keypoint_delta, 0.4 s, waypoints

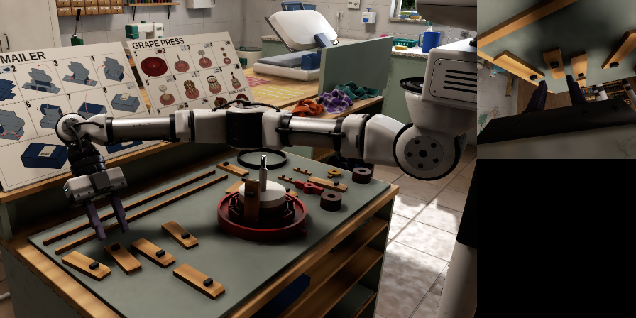R -246 463 752, 41 77 -49, 76 1 65, 39. Base. Camera 1412, 1 37 93, 100 -2 0

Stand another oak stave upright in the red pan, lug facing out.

R500504504500500501500500501 B500500500
